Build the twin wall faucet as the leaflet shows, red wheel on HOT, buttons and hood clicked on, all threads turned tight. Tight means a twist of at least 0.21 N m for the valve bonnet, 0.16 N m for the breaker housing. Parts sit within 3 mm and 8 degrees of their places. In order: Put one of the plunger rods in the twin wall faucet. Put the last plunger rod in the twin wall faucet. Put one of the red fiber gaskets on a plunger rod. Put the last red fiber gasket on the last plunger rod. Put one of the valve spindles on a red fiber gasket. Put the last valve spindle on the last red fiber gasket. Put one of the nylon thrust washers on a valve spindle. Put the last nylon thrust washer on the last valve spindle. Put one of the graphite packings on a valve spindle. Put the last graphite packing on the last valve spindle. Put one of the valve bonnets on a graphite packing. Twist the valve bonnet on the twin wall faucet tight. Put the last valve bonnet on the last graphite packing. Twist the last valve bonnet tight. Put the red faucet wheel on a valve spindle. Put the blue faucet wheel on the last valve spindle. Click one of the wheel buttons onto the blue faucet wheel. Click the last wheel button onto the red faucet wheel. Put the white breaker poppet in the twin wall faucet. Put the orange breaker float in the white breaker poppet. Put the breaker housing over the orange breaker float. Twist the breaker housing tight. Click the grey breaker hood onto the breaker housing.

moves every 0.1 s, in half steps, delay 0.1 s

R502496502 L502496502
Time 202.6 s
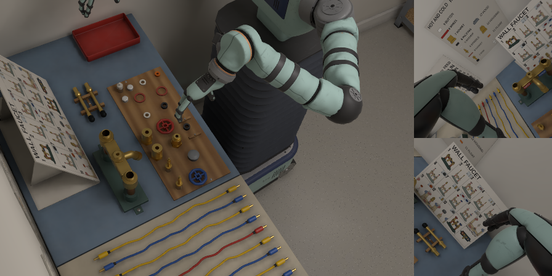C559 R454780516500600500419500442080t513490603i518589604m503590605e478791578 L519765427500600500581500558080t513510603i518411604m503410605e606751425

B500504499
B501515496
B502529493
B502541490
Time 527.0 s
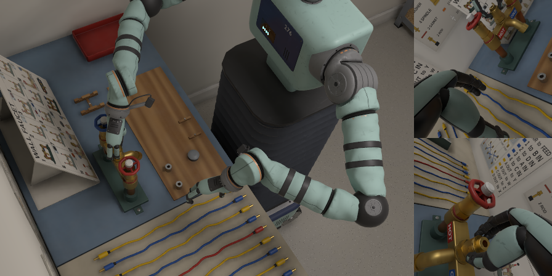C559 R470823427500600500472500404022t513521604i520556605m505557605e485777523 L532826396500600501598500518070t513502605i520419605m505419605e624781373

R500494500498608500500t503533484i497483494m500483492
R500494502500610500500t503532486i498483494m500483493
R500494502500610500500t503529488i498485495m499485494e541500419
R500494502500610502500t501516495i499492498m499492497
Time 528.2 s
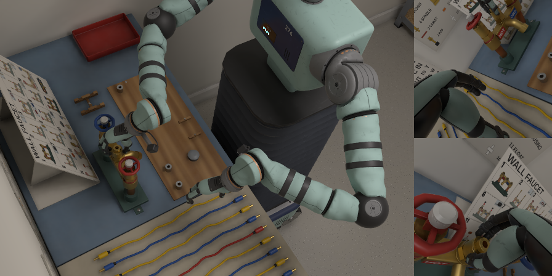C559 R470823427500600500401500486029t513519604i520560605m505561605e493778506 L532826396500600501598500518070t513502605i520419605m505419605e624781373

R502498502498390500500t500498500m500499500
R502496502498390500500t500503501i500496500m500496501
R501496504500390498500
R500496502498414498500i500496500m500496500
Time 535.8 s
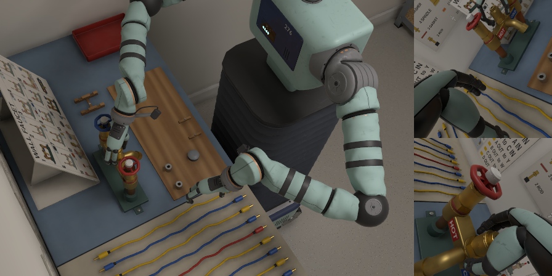C559 R471829427500600501465501406041t513512604i520566605m505566605e484775522 L532826396500600501598500518070t513502605i520419605m505419605e624781373

R500494502496462497500
hold
hold
R502496502500500500500t500506500i500495500m500495500
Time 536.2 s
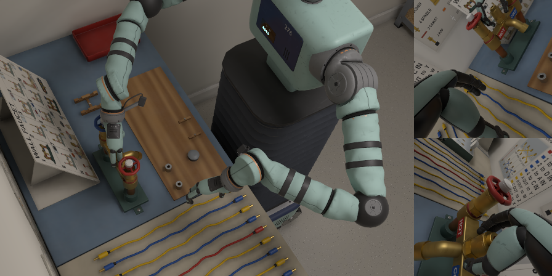C559 R470829427500600499501499400041t513512604i520566605m505566605e485775521 L532826396500600501598500518070t513502605i520419605m505419605e624781373

Rt500511500i500489500m500489500
Rt500506500i500498500m500498500
Rt501519495i499492498m500492497
Rt503533487i498486495m499486494
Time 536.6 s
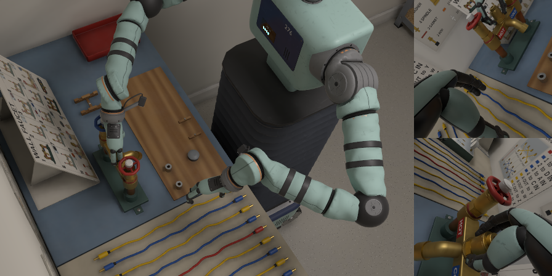C559 R470829427500600500501500400028t513518604i520559605m505560605e485775521 L532826396500600501598500518070t513502605i520419605m505419605e624781373

Rt505540480i498481494m499481492
R502496500500518500500i498482494
R502496500500552500500t506540479i497480493m499480491
R500496500500576500500i497481493
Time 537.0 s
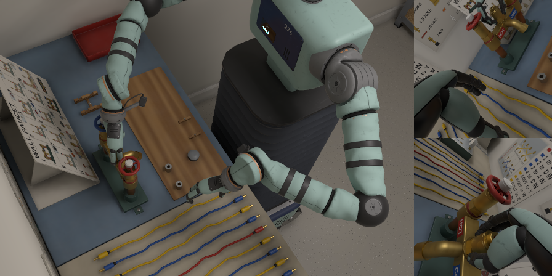C559 R470829427500600500495500400024t511521604i520557604m505559604e485775521 L532826396500600501598500518070t513502605i520419605m505419605e624781373

R500496502500584500500m500479491
R500496502500584500500t511537481i498483494m501482492
R500496500500584500500t513533485i497484495m501484494
R500496502500566502500t515530487i497487496m500485494
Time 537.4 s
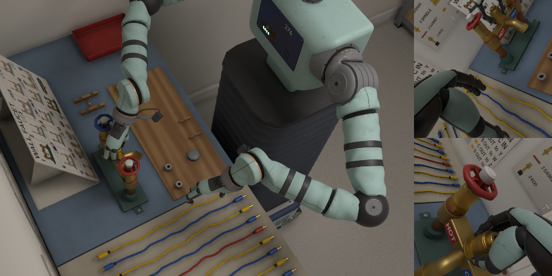C559 R471829427501600500440501420021t504523603i521555604m505558604e485774520 L532826396500600501598500518070t513502605i520419605m505419605e624781373

R500496502500532502500t517527490i497489497m501487496
Rt518524492i497491497m500489496
Rt519522493i497492497m500490496
R502496502t520519494i496493498m499491497
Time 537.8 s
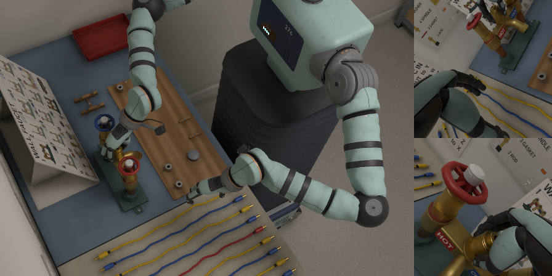C559 R470829427500600499420500441021t503523603i522555605m505558605e487775516 L532826396500600501598500518070t513502605i520419605m505419605e624781373

Rt510510499i498496499m500496499
Rt499500500i500499500m500500501
Rt499500500i501499500m500501500
Rt500499500i500501500m500502500
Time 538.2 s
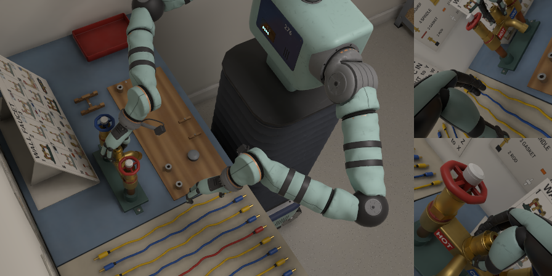C559 R470829427500600499420500440023t503521603i521557605m505558605e487775516 L532826396500600501598500518070t513502605i520419605m505419605e624781373

Rt501499500i500502500m500502500
Rt501498500i500502500m500503500
Rt505490500i500509500m500509500
Rt509489501i499508500
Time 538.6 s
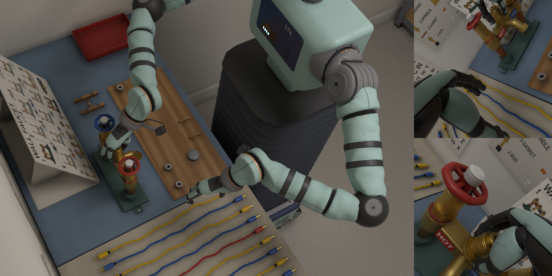C559 R471829427500600500419500441027t502520603i522558605m505561605e487775515 L532826396500600501598500518070t513502605i520419605m505419605e624781373

Rt508494501m500505500
Rt505499501i499502500m500499500
R499492504t503502500i499500500
R499482504
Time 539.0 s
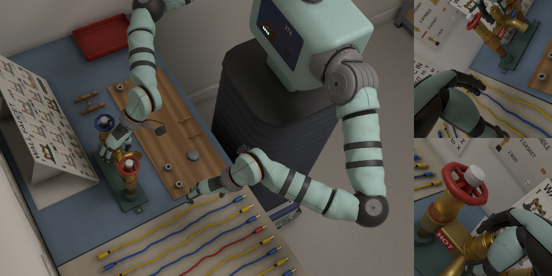C559 R470829427500600500419500441043t511511604i521566605m505568605e487775515 L532826396500600501598500518070t513502605i520419605m505419605e624781373

R502464502t501501500
R502444502
R517438509500496500500t500496500i500504500m500504500e487464508
R547448520500486500500
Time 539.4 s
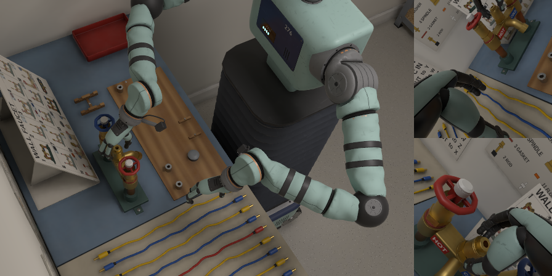C559 R470822427500600500419500441041t512513604i520566605m505566605e486771516 L532826396500600501598500518070t513502605i520419605m505419605e624781373

R572466530500478500500m500503500
R586488534500472500500
R590512534502470498500
R586536534502468498500
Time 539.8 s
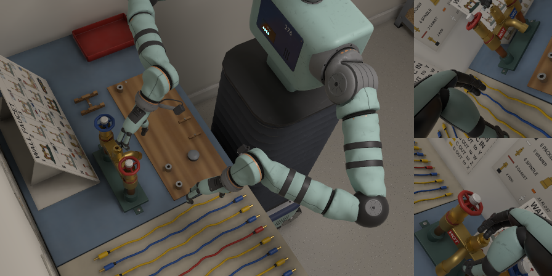C559 R484815432499600499429499429048t512509604i520570605m505570605e482768522 L532826396500600501598500518070t513502605i520419605m505419605e624781373

R580554531500468498500
R573562528500468498500
R571566527500470498500
R571568527500470500500
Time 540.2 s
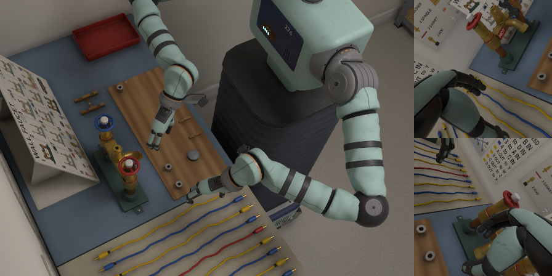C559 R502825438500600500448500415048t512509604i520570605m505570605e483776527 L532826396500600501598500518070t513502605i520419605m505419605e624781373

R569566527500470500500e514540512
R567566525500470498500e515536510
R561564524500472498500e517536511
R549558520500476500500
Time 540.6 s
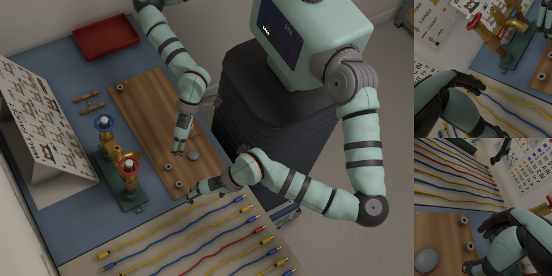C559 R517841444500600500469500405048t512509604i520570605m505570605e487786530 L532826396500600501598500518070t513502605i520419605m505419605e624781373

R534546514500482500500
R521530509500490500500
R509514506500494500500
R503504505
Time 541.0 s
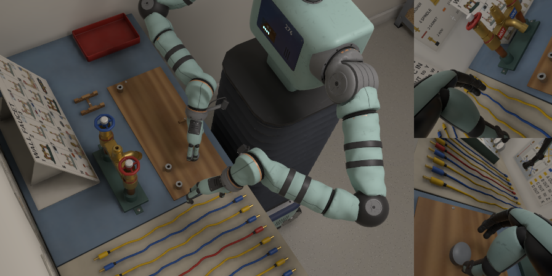C559 R525852447500600500482500402048t512509604i520570605m505570605e490792531 L532826396500600501598500518070t513502605i520419605m505419605e624781373

hold
hold
R500506502
R499518504498502498500
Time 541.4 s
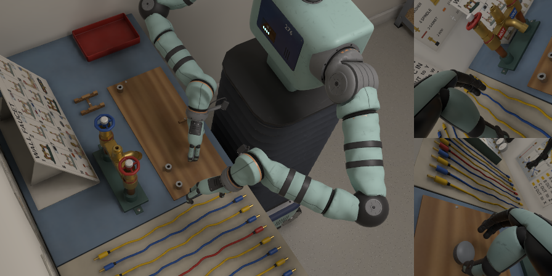C559 R525853447500600500484500401048t512509604i520570605m505570605e490792531 L532826396500600501598500518070t513502605i520419605m505419605e624781373

R499526504
R499530504
R500524502
R502516502
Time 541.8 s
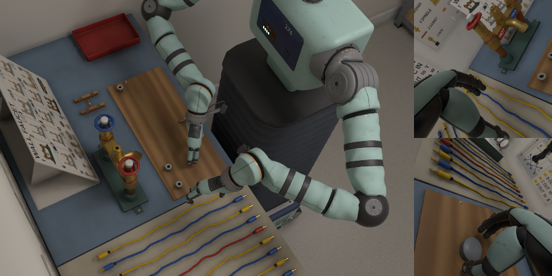C559 R525859447501600500483500402048t512509604i520570605m505570605e492795532 L532826396500600501598500518070t513502605i520419605m505419605e624781373

hold
R502500502
Rt501504500i500497500m500497500
Rt501506500i500495500m500495500
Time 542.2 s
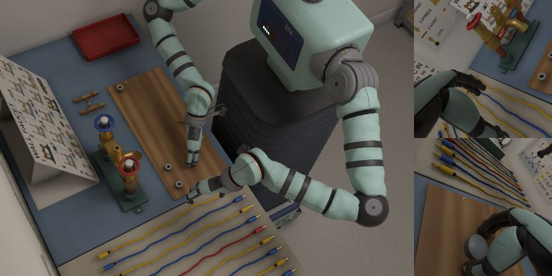C559 R525861447501600500483500402048t512509604i520570605m505570605e493797532 L532826396500600501598500518070t513502605i520419605m505419605e624781373

Ri500495500
Rt500505500i500495500m500495500
Rt500504500i500495500m500495500
Rt500504500i500495500m500495500
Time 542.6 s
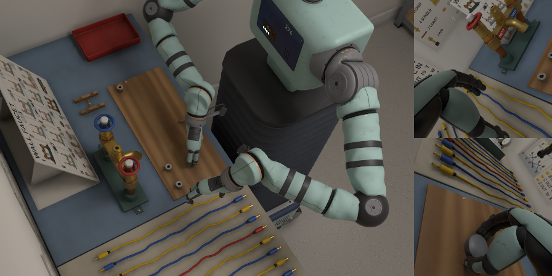C559 R525861447501600500483500402036t513515604i520564605m505564605e493797532 L532826396500600501598500518070t513502605i520419605m505419605e624781373

Rt500503500i500495500m500495500
Rt500499500i500495500m500501500
Rt500504500i499499500m500499500
Rt500509499i499498500m500497499
R500496502t501514497i499497499m500494498
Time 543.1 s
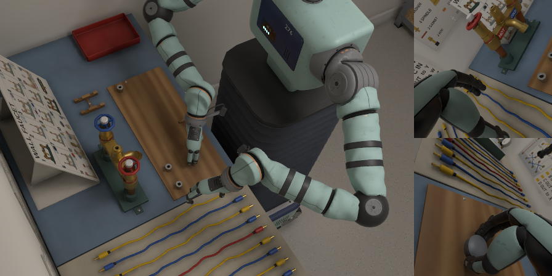C559 R525861447501600500483500402033t513515604i520559605m505561605e493797532 L532826396500600501598500518070t513502605i520419605m505419605e624781373

R500488502i500495498
R500478502t501513497i499493498m500492498
R490462500500502500500t501512498e485476496
R476448496500506500500i499493499e477466494
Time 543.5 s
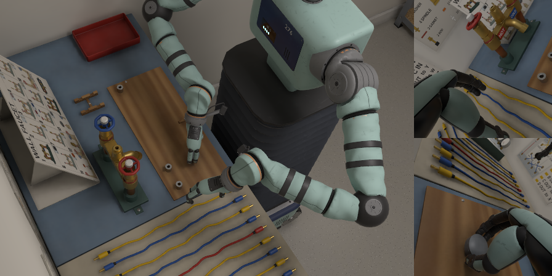C559 R525859447501600500483500401030t513518604i520560605m505561605e492796532 L532826396500600501598500518070t513502605i520419605m505419605e624781373

R457438489500510500500m500493498e475456494
R440430482500512500500
R430426481500514500500
R428426480500514500500
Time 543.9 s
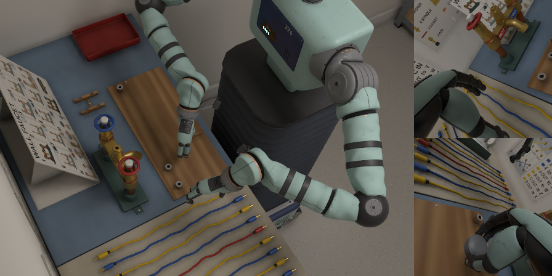C559 R516846444501600500476500403030t513517604i520559605m505560605e486786531 L532826396500600501598500518070t513502605i520419605m505419605e624781373

R426426480500514502500
R426426480500514502500
R426426480500514500500
R424428480500514500500
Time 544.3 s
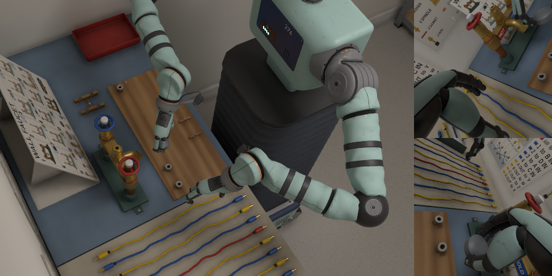C559 R499830439500600499466500406030t513517604i520559605m505560605e482774530 L532826396500600501598500518070t513502605i520419605m505419605e624781373

R421436477500514500500
R419446473500514502500
R424464470500512502500
R434484469500510500500e506484464
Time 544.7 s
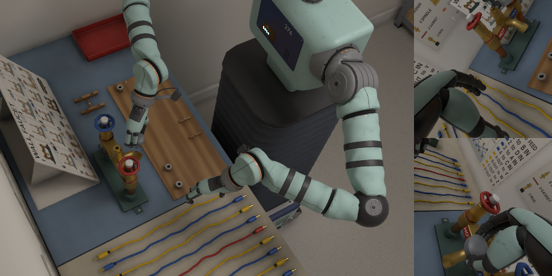C559 R481817433500600500456500410030t513517604i520559605m505560605e480764527 L532826396500600501598500518070t513502605i520419605m505419605e624781373

R451496478500508502500e506494473
R472500487498506502500
R488500496
hold
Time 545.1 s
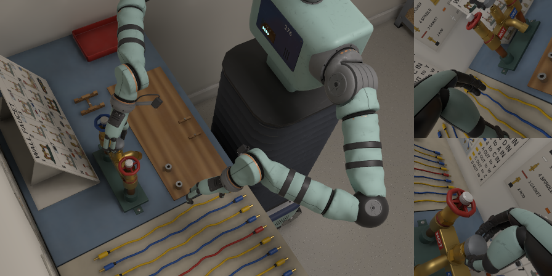C559 R470815427501600500450500413030t513517604i520559605m505560605e481762522 L532826396500600501598500518070t513502605i520419605m505419605e624781373

hold
hold
R502502502500500498500
R502506500502500498500
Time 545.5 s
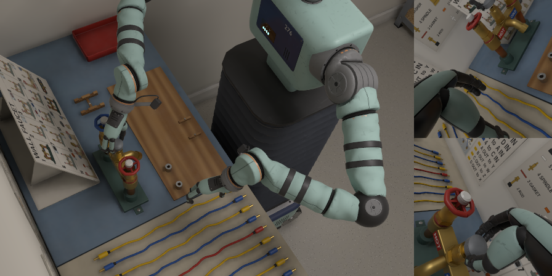C559 R470815427500600499450500413030t513517604i520559605m505560605e481762522 L532826396500600501598500518070t513502605i520419605m505419605e624781373

R502508500502500498500
R502508502
R502506502
R502504502500498500500
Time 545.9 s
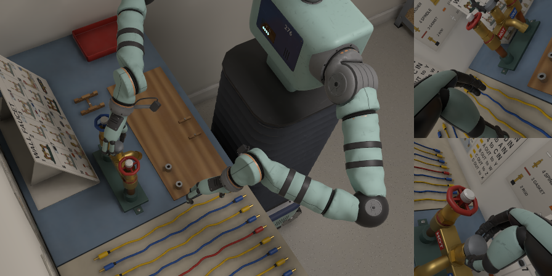C559 R470818427502600501450502413030t513517604i520559605m505560605e482763521 L532826396500600501598500518070t513502605i520419605m505419605e624781373

R502502502
hold
hold
hold
R501500504t501518496i499493499m499492498
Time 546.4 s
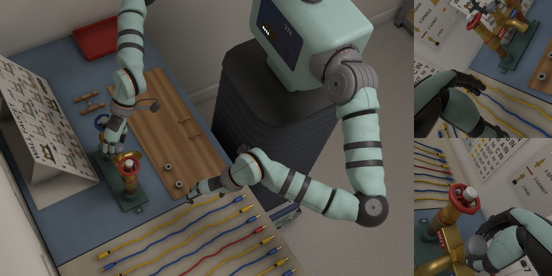C559 R470819427502600501451502413030t513517604i520559605m505560605e482764520 L532826396500600501598500518070t513502605i520419605m505419605e624781373

R501504504t501519495i499492498
R502508502
R500510502
R499512504
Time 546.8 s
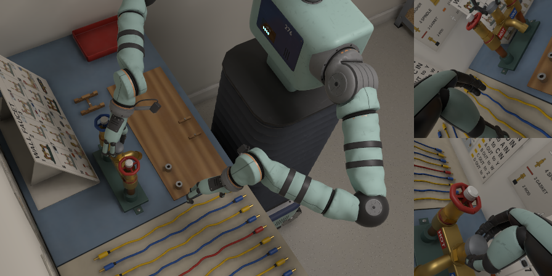C559 R470819427502600501451502413029t513518604i520559605m504560605e482765520 L532826396500600501598500518070t513502605i520419605m505419605e624781373

R499514504
R500510502
R500504502
R499498504
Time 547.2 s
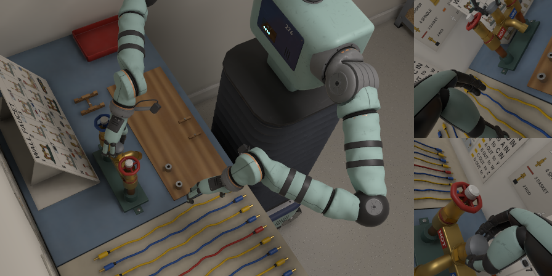C559 R470820427502600501451501413029t512517604i520559605m504559605e482765520 L532826396500600501598500518070t513502605i520419605m505419605e624781373

R499494504
R502492502
R502490502
hold
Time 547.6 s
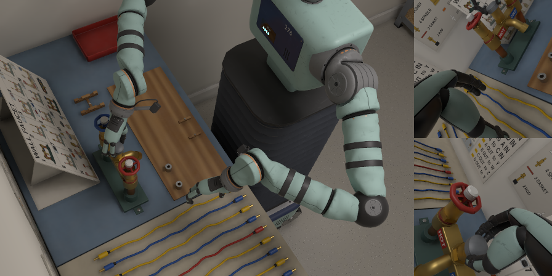C559 R470819427502600501451502413029t513517604i520559605m504559605e482765521 L532826396500600501598500518070t513502605i520419605m505419605e624781373

R502490502
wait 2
Rt501514497i499494499m500494498
Rt500505499i500498499m500498499
Rt500499500i500501500m500501500
Rt500499500i500501500m500501500
Rt500499500i500502500m500502500
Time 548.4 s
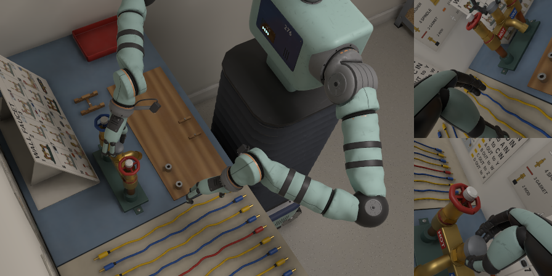C559 R470819427502600501451502413031t513516604i520560605m504560606e482764521 L532826396500600501598500518070t513502605i520419605m505419605e624781373

Rt500498500i500503500m500503500
Rt500495500i500505500m500506500
Rt500496500
Rt500498500i500503500m501503499
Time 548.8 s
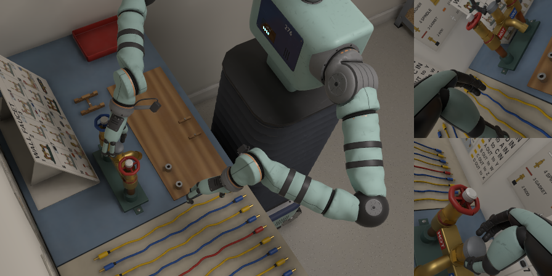C559 R470818427502600501451502413037t512513604i520563605m504564606e482764521 L532826396500600501598500518070t513502605i520419605m505419605e624781373

hold
R501496504t500499500i500503500m501502500
R501488504t500493500i500508500m500507500
R501478506t500492500i500509500m500508500
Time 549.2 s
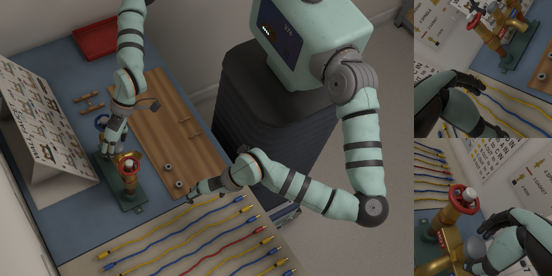C559 R470818427502600501451502413044t512511604i520567605m505568605e482764521 L532826396500600501598500518070t513502605i520419605m505419605e624781373

R503466521
R506458541m500503500
R510458564
R513460583
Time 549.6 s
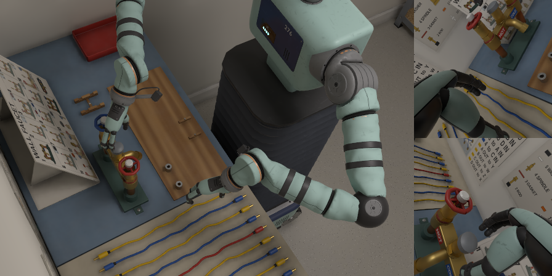C559 R471811433502600501451501413059t512504604i520575605m505575605e480760525 L532826396500600501598500518070t513502605i520419605m505419605e624781373

R514466591
R513474595
R515484596
R516494594
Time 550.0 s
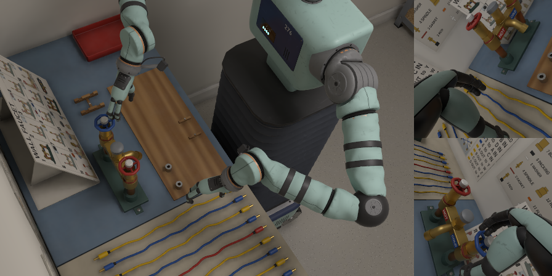C559 R473804452501600500451501413059t512503604i520575605m505575605e477755544 L532826396500600501598500518070t513502605i520419605m505419605e624781373

R513500583
R511504569
R509504548
R505502529
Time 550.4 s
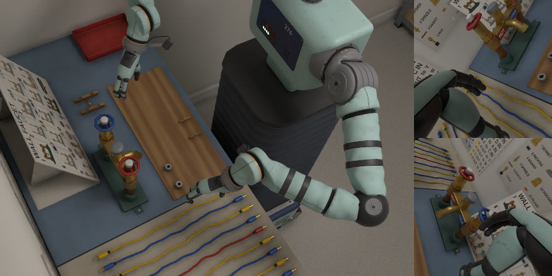C559 R476805469501600500451501413059t512503604i520575605m505575605e479753561 L532826396500600501598500518070t513502605i520419605m505419605e624781373

R502500514
hold
hold
hold
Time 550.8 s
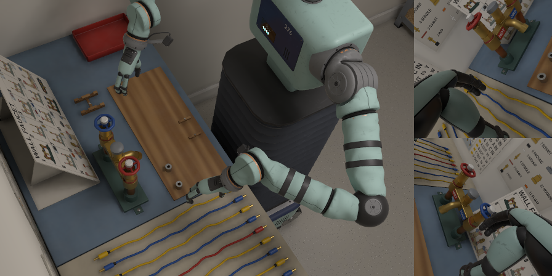C559 R476805471502600501451502413059t512503604i520575605m505575605e480753565 L532826396500600501598500518070t513502605i520419605m505419605e624781373

hold
hold
hold
hold
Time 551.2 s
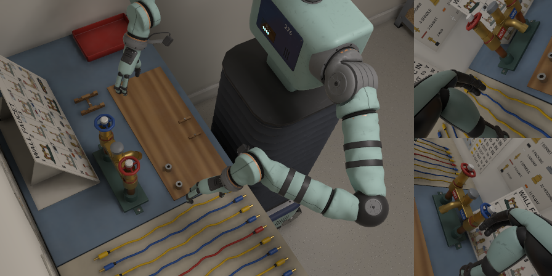C559 R476805471502600501451502413059t512503604i520575605m505575605e480753565 L532826396500600501598500518070t513502605i520419605m505419605e624781373

hold
hold
hold
hold
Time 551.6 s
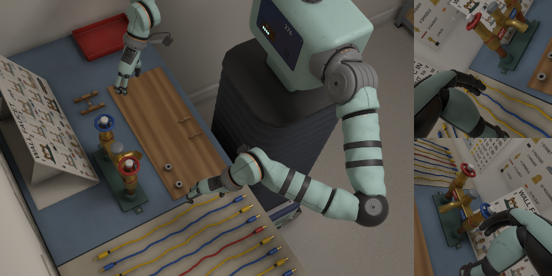C559 R476805471502600501451502413059t512503604i520575605m505575605e480753565 L532826396500600501598500518070t513502605i520419605m505419605e624781373

done
